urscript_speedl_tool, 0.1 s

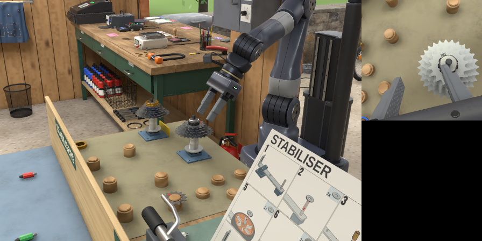R 73 421 1103, -53 82 -21, -36 0 93, 57. Base. Camera 1457, 0 37 93, 100 1 0

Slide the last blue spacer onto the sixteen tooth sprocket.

speedl(in_tool([-0.086, -0.217, -0.014, 0.16, -0.02, -0.24]), a=5)
rq_move(131)
set_base([0.000, 0.000, 0.00])
